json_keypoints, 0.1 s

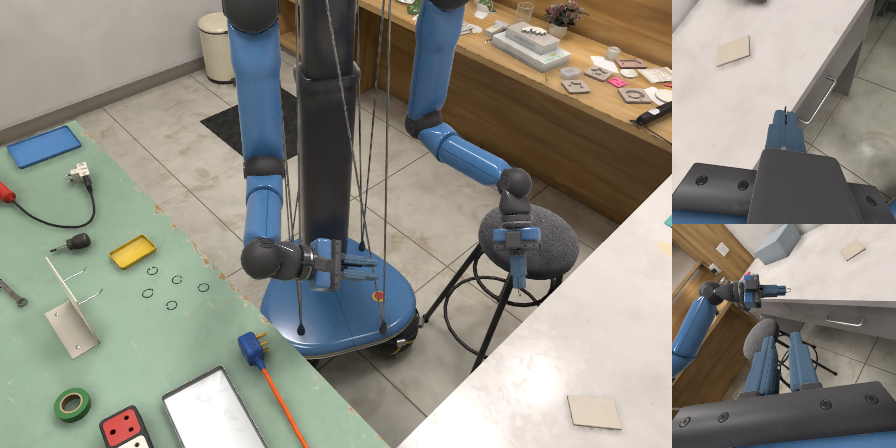R 500 -90 210, 12 94 -32, 83 -27 -48, 16. L 544 257 100, 74 -18 -65, -55 -72 -43, 1. Base. Camera 1107 -368 1018, -66 22 -72, 29 96 2
{"right": {"points": [485.1, -202.8, 248.8, 484.9, -85.0, 219.2, 515.2, -95.0, 201.7]}, "left": {"points": [455.1, 279.0, 177.3, 538.3, 249.7, 95.2, 549.7, 264.7, 104.1]}, "base": [0.0, 0.0, 0.000]}

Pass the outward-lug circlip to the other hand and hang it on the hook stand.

{"right": {"points": [489.3, -191.0, 244.7, 487.7, -72.5, 218.4, 518.5, -81.5, 201.3]}, "left": {"points": [460.2, 283.3, 186.3, 536.5, 238.7, 104.4, 549.0, 253.6, 110.5]}}
